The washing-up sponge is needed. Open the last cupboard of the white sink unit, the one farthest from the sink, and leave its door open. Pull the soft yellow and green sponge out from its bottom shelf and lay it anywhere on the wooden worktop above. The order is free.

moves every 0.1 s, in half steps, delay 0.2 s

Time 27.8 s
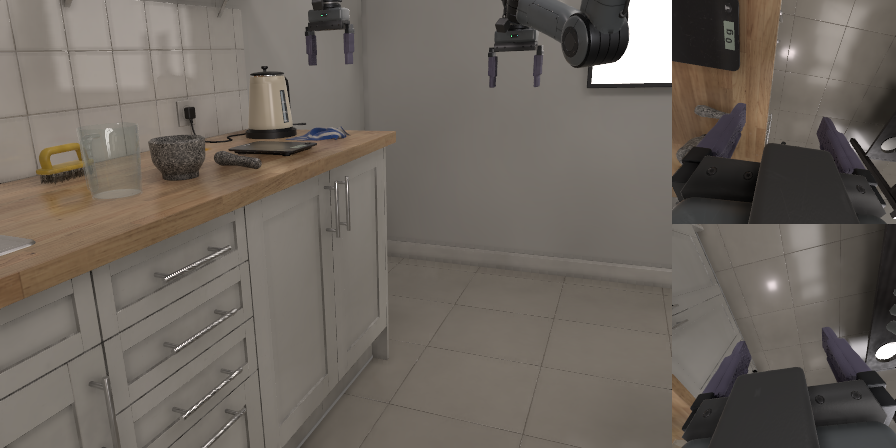C516 R608519617500600500589500455094e620494533 L496502636500600500589500455094e440406598

hold
B500499502
B502497507
B504493515
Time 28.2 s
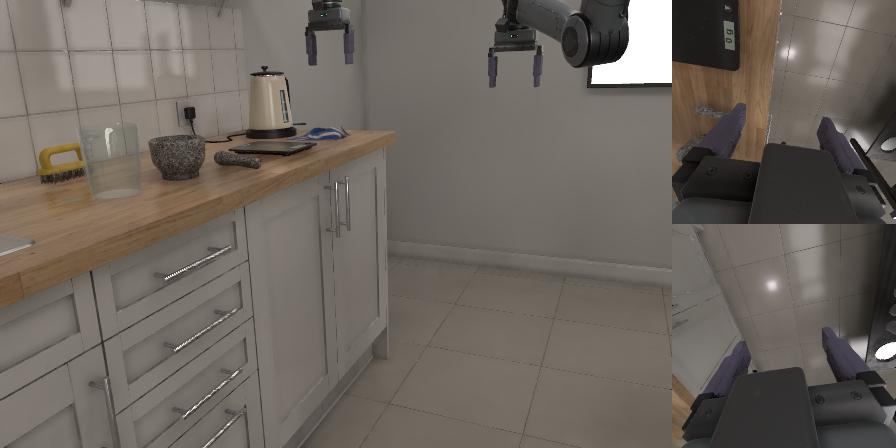C516 R608519617500600500590500455094e620494533 L496502636500600500590500455094e440406598

B506490522
B507486529
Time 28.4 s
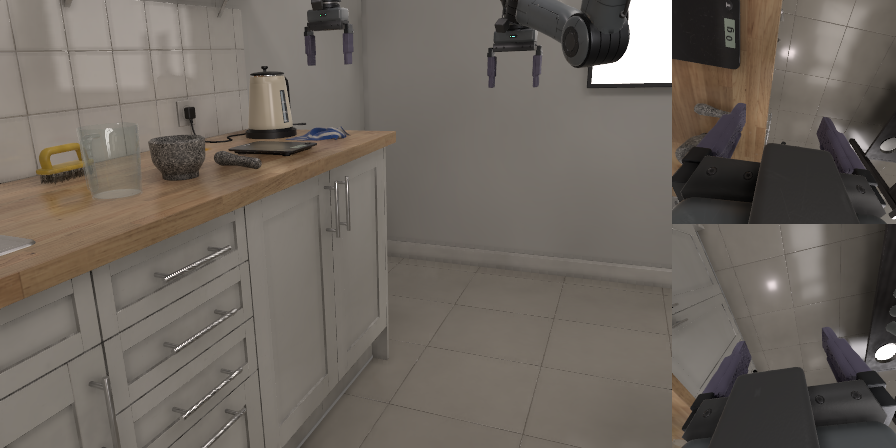C516 R608519618500600500590500457094e621494534 L495502634500600500590500457094e439406596

B509483536
B511481543
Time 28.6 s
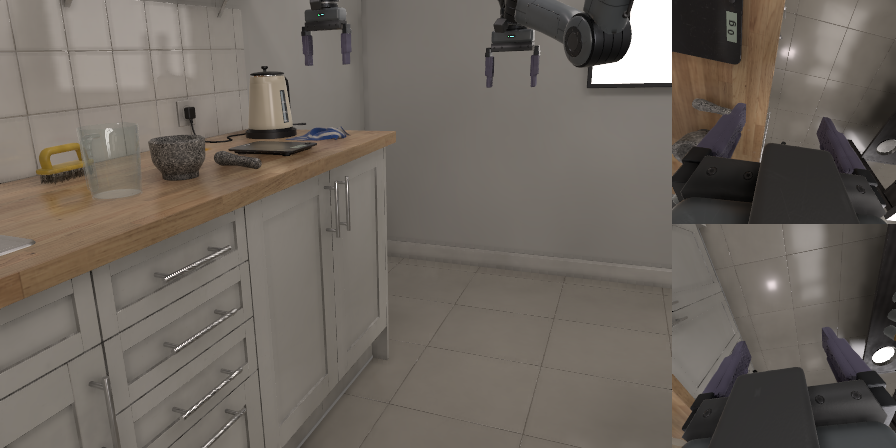C516 R606519620500600500592500461094e623494537 L493502632500600500592500461094e439406590

B513478550
B515475555
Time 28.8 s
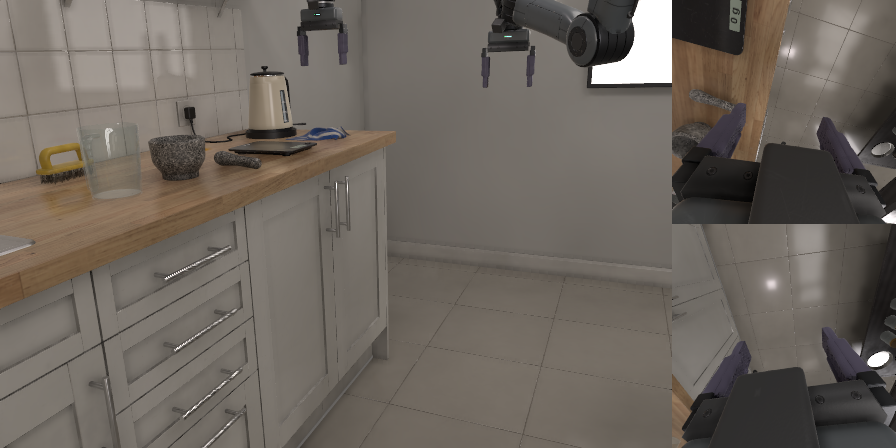C516 R604519623500600500594500467094e626494541 L490502627500600500594500467094e439406583

B516473560
B517471565
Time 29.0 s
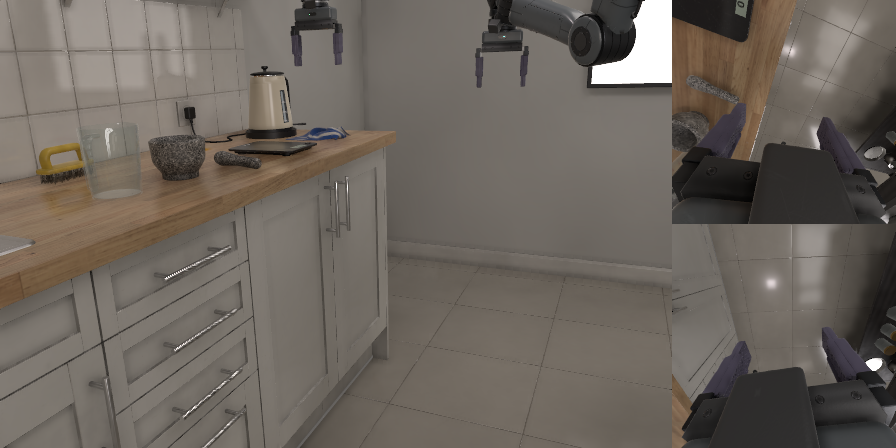C516 R601519627500600500597500475094e630494547 L487502622500600500597500475094e440406573

B519469570
B520468573
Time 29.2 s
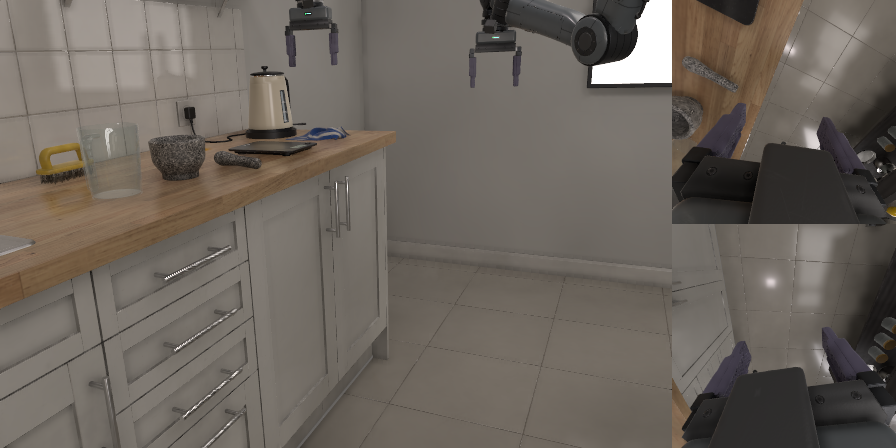C516 R597519631500600500599500485094e634494555 L484502614500600500599500485094e442406561

B521467576
B521465578
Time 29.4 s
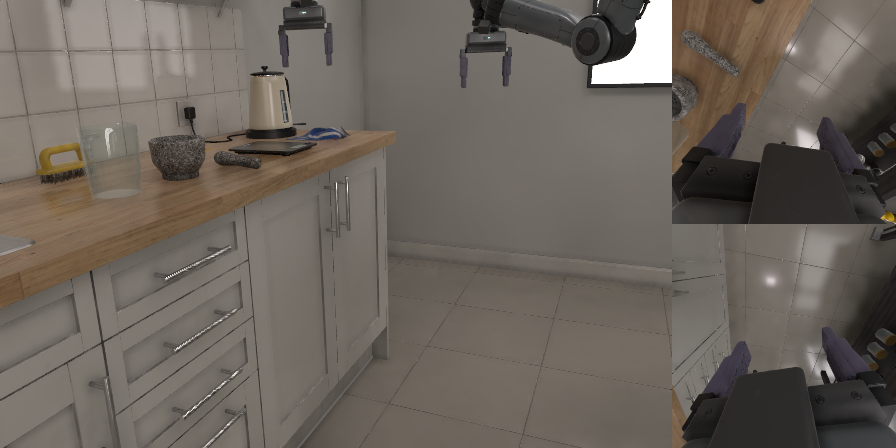C516 R591519636500600500600500496094e637494563 L481502606500600500600500496094e445406548

B522464580
B523464582
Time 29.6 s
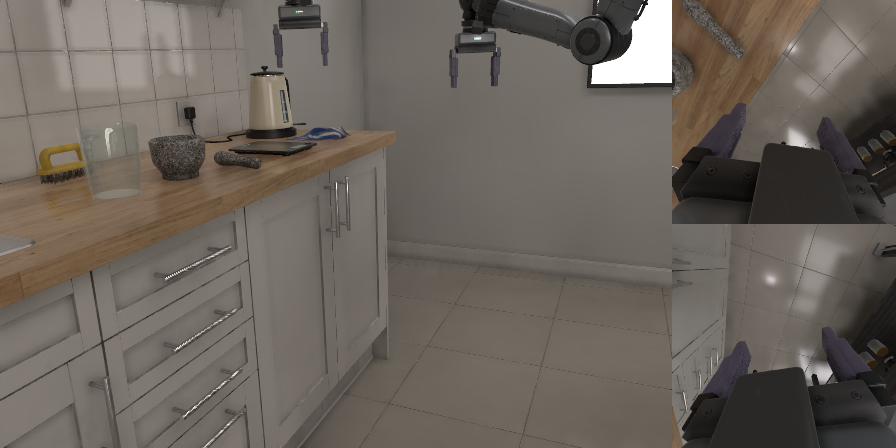C516 R584519640500600500599500511094e639494573 L479502594500600500599500511094e451406535

B523464583
B523464582
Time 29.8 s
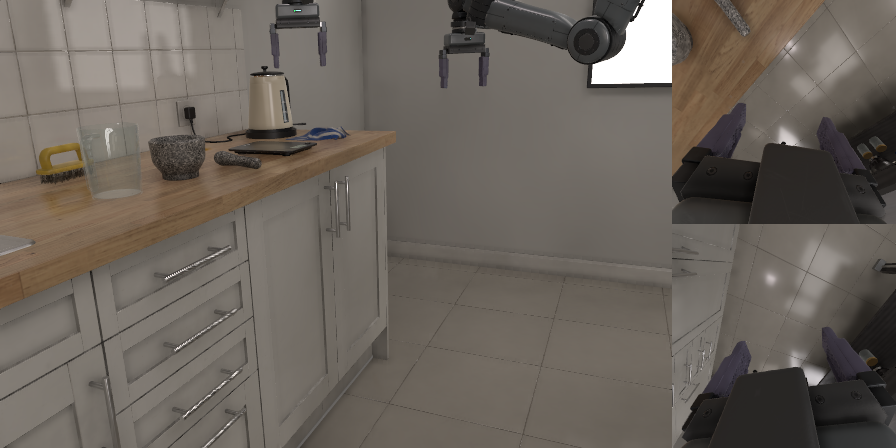C516 R579519643500600500598500521094e640494584 L479502587500600500598500521094e458406522

B522464581
B522465580
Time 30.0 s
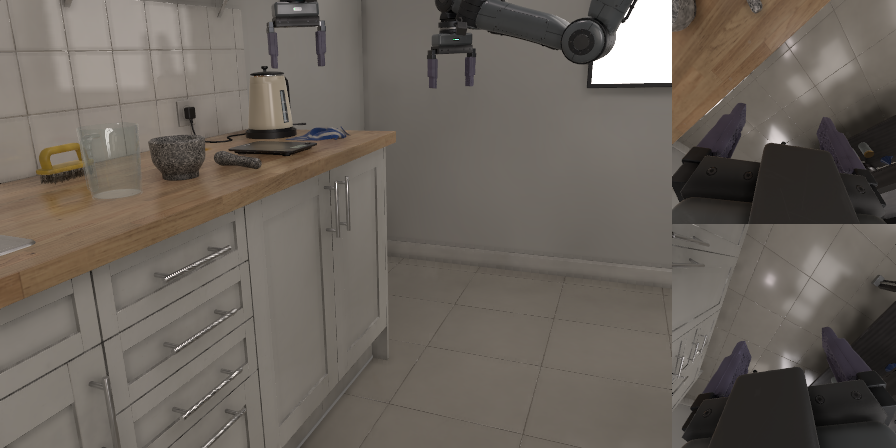C516 R571519645500600500594500533094e640494594 L480502577500600500594500533094e467406510

B521466579
B520467575
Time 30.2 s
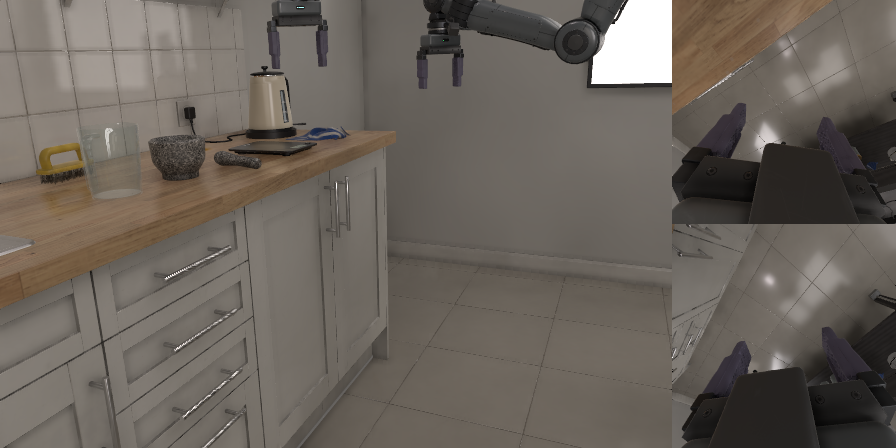C516 R564519646500600500590500545094e638494604 L482502567500600500589500545094e478406499

B519468571
B519470568
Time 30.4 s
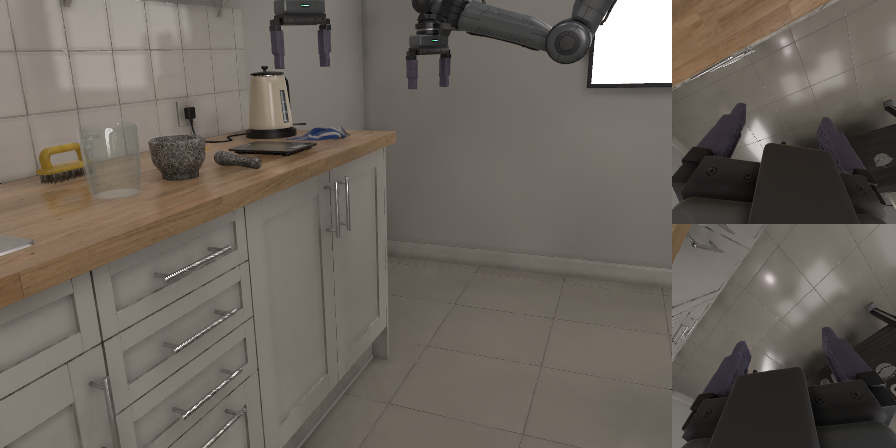C516 R557519646500600500584500555094e636494614 L484502559500600500584500555094e488406491

B518472564
B515474558
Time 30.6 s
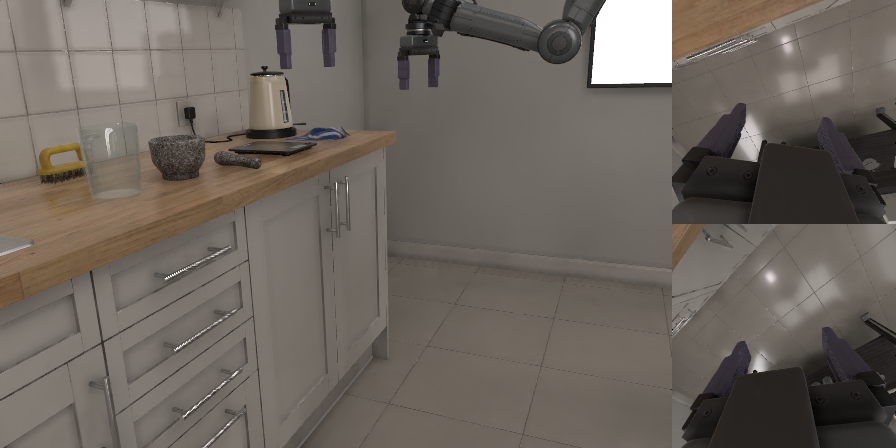C516 R551519646500600500577500563094e632494622 L488502551500600500577500563094e499406484

B513476553
B512479547
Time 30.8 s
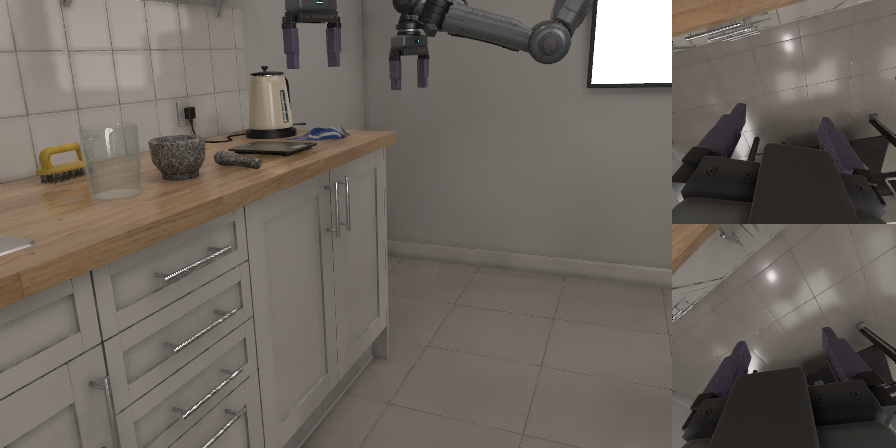C516 R545519645500600500571500570094e629494629 L491502545500600500571500570094e509406479

B511482540
B509485533
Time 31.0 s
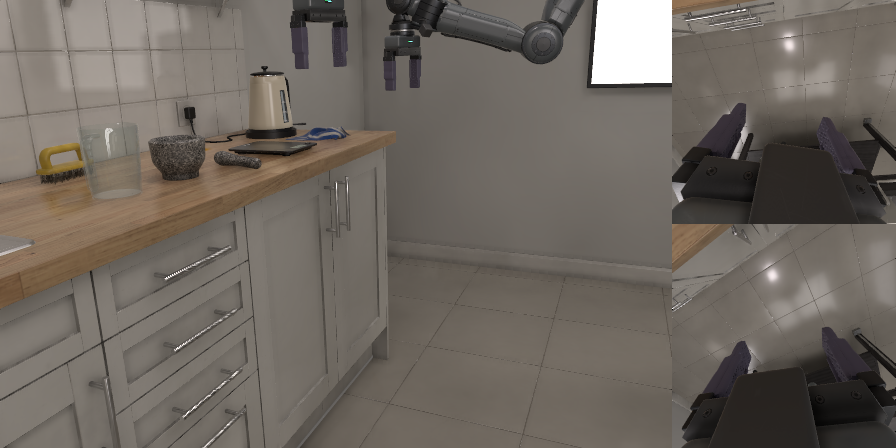C516 R540519644500600500565500576094e625494634 L495502539500600500565500576094e517406476

B507488527
B505491520
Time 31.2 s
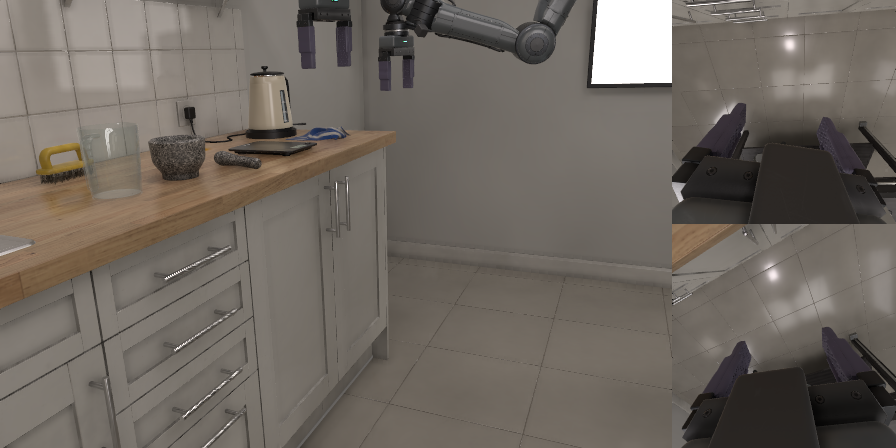C516 R537519643500600500561500579094e623494638 L498502536500600500561500579094e523406474

B503494513
hold
